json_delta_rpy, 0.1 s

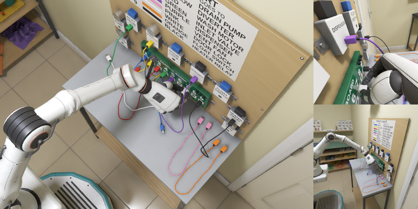R 843 -131 123, 70 -3 -72, -15 -98 -11, 1, tips 17 52 175, 22 84 179, 10 64 89, -15 61 79, -31 60 72. Base. Camera 362 -459 1368, 27 27 -92, 69 -72 -1

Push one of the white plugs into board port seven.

{"arm": {"grip": 0.00}}
